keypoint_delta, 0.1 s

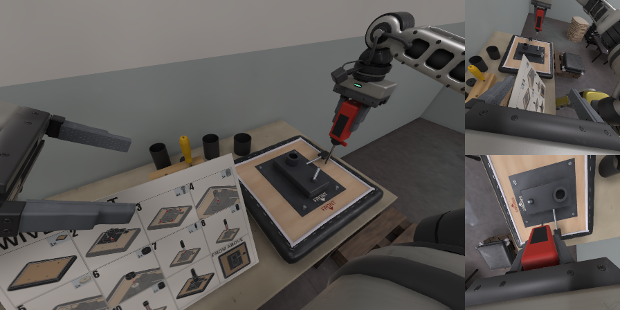R 311 263 432, 0 100 1, -51 0 86, 42. L -134 158 148, 74 58 34, 42 0 -91, 110. Base. Head -29 41. Camera 1265, 0 66 75, 100 0 0

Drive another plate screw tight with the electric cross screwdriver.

R521502458494499506505499489 L500500500500500500500500500 B500500500 E499500
